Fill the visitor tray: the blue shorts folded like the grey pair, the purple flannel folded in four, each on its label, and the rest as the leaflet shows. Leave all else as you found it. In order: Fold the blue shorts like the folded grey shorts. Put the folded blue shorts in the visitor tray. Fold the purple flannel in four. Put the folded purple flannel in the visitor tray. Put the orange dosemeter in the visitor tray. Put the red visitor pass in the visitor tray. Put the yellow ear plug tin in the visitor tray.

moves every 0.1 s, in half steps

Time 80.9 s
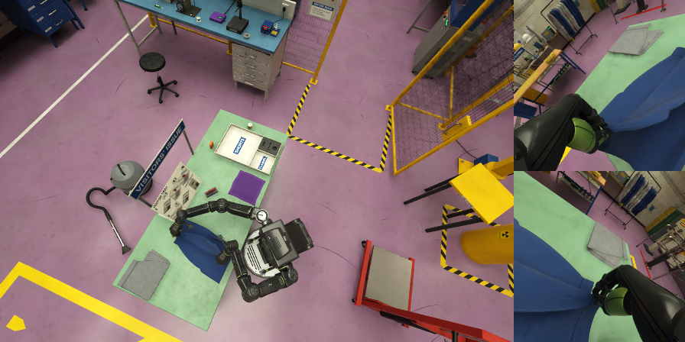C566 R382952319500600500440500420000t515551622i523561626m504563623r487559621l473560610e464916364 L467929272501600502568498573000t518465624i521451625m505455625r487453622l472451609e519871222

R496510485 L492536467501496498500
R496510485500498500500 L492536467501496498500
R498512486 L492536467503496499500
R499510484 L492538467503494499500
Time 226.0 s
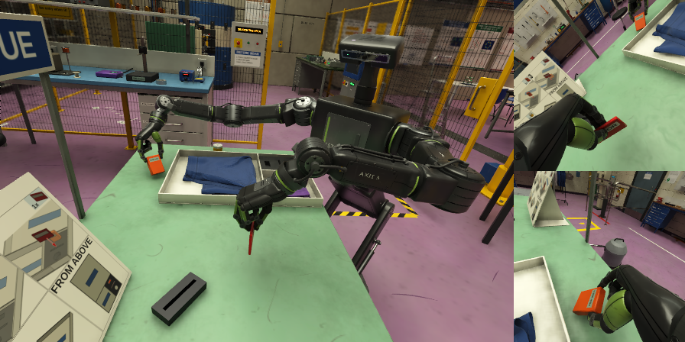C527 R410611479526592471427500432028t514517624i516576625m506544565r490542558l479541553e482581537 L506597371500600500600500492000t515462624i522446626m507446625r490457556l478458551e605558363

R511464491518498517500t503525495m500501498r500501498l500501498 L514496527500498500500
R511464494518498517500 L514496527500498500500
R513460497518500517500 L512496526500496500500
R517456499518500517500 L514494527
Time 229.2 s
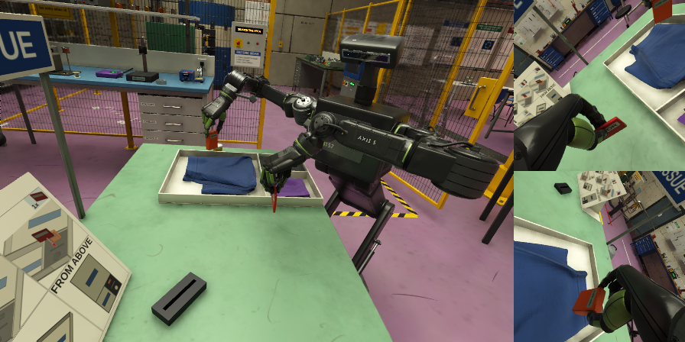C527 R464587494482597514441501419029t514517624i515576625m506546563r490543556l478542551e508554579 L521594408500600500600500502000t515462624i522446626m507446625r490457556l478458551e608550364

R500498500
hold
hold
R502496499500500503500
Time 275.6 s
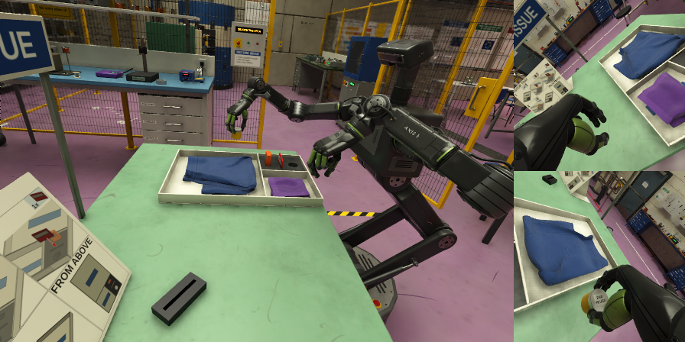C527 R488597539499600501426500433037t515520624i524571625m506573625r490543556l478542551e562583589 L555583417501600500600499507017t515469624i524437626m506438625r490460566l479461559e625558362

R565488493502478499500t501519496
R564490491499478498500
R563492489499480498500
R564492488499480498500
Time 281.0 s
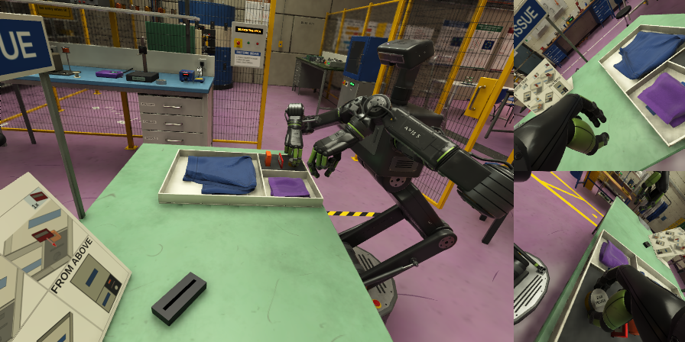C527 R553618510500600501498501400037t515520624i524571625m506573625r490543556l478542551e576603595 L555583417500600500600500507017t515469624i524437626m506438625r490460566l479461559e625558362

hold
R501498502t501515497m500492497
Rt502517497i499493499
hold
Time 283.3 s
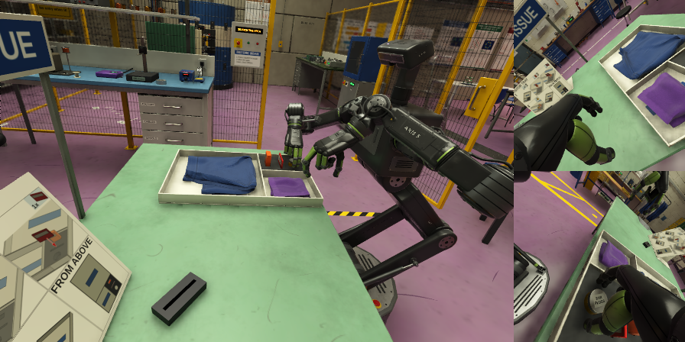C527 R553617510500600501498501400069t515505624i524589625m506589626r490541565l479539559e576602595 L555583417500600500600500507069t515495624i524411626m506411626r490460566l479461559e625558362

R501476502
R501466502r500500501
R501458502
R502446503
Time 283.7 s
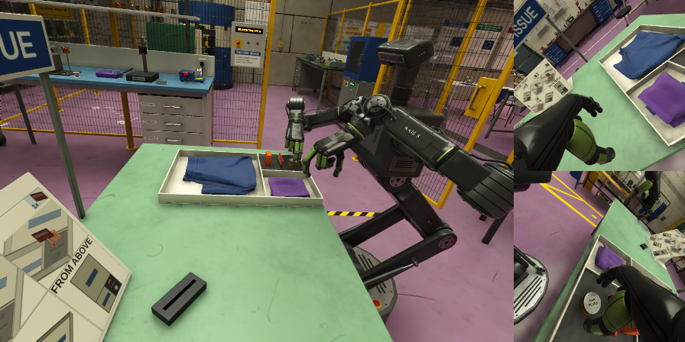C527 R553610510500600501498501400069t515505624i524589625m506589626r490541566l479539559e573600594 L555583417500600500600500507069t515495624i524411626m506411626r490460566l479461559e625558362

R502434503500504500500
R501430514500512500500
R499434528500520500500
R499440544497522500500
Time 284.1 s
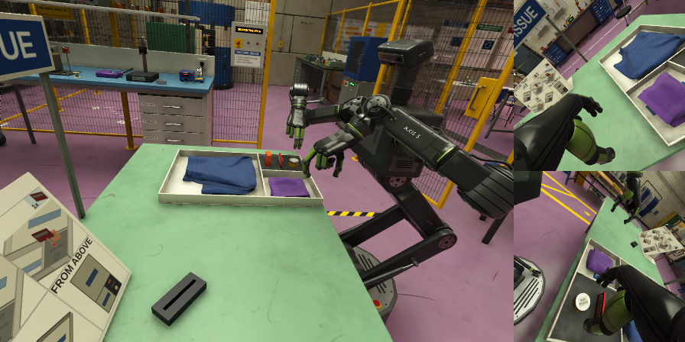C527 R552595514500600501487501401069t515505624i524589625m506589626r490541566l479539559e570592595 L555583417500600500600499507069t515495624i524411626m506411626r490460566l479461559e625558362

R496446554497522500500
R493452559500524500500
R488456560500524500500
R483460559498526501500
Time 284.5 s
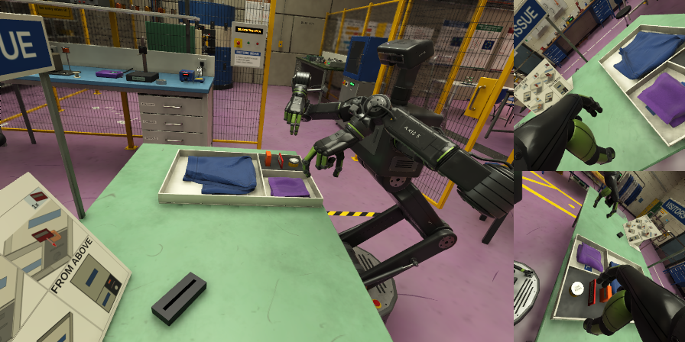C527 R550585526500600499470499405069t515505624i524589625m506589626r490541566l479539559e574586603 L555583417500600500600500507069t515495624i524411626m506411626r490460566l479461559e625558362

R481464560496526501500
R479466562494526502500
R479468564495526504500
R476472567497526502500
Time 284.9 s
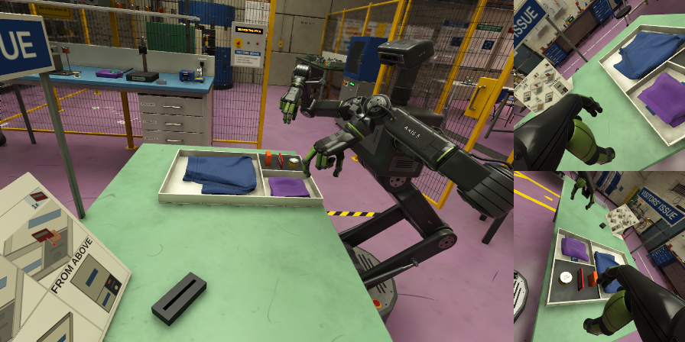C527 R545578540497600496452495413069t515505624i524589625m506589626r490541566l479539559e582581612 L555583417500600500600500507069t515495624i524411626m506411626r490460566l479461559e625558362

R476476567497524502500
R476480564497522502500
R480484559497520502500
R484488548497518502500
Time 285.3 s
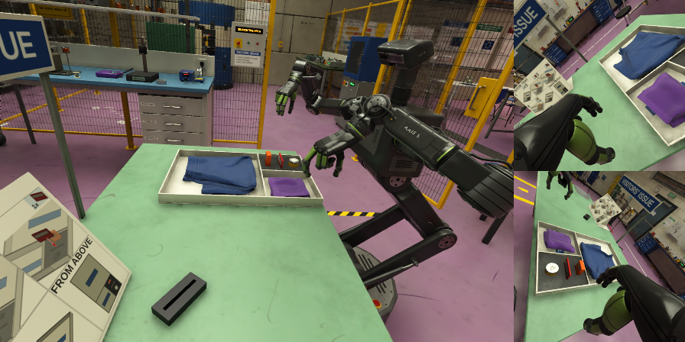C527 R540575553495600494438492422069t515505624i524589625m506589626r490541566l479539559e591578618 L555583418500600500600500507069t515495624i524411626m506411626r490460566l479461559e625558362

R485492537498514501500
R490496523500508500500
hold
hold
hold
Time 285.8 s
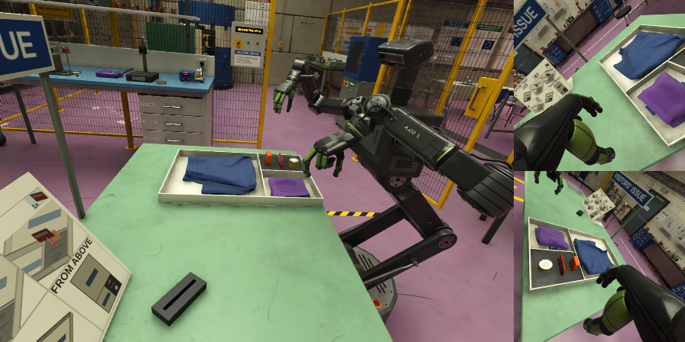C527 R538574557494600494435491425069t515505624i524589625m506589626r490541566l479539559e594577620 L555583418500600500600500507069t515495624i524411626m506411626r490460566l479461559e625558362

hold
hold
R502498499 L499500498
R500498497
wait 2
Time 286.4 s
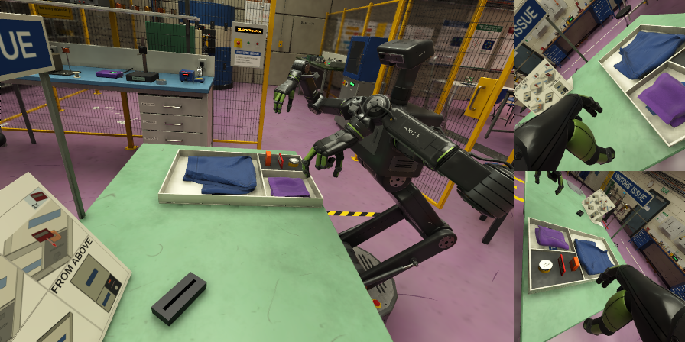C527 R538574556494600494435492425069t515505624i524589625m506589626r490541566l479539559e594577620 L555583417500600500600500507069t515495624i524411626m506411626r490460566l479461559e625558362

L503498500
hold
hold
hold
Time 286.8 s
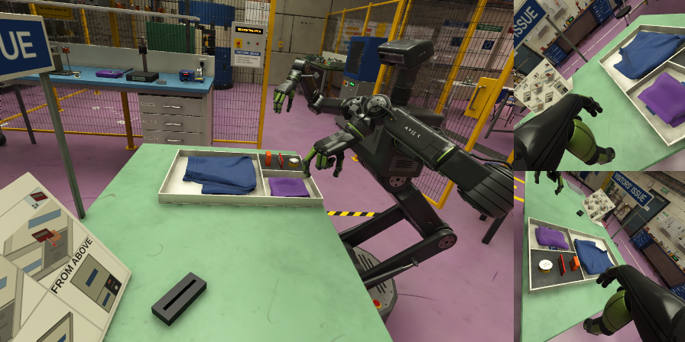C527 R538574556494600494435491425069t515505624i524589625m506589626r490541566l479539559e594577620 L555583417500600500600500507069t515495624i524411626m506411626r490460566l479461559e625558362

hold
hold
hold
hold
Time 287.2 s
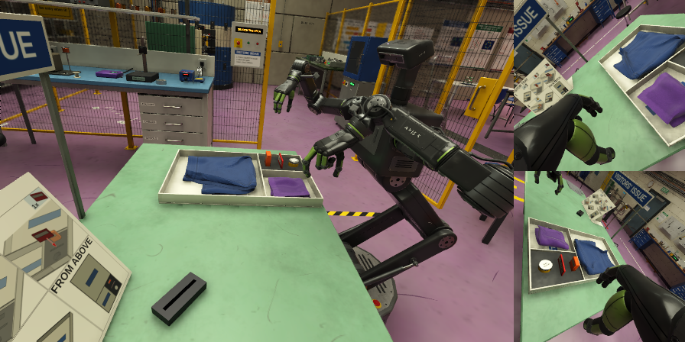C527 R538574556494600494435491425069t515505624i524589625m506589626r490541566l479539559e594577620 L555583417500600500600500507069t515495624i524411626m506411626r490460566l479461559e625558362

hold
hold
hold
hold
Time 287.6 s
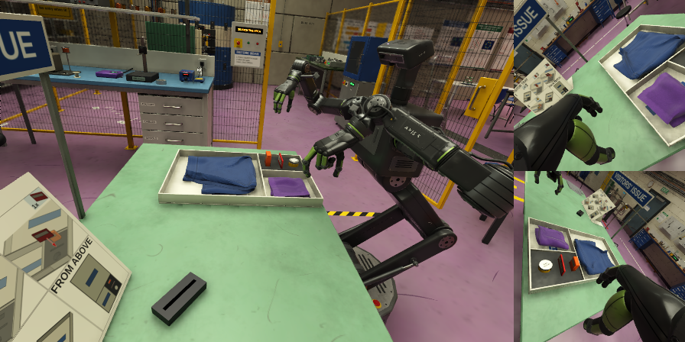C527 R538574556494600494435491425069t515505624i524589625m506589626r490541566l479539559e594577620 L555583417500600500600500507069t515495624i524411626m506411626r490460566l479461559e625558362

done
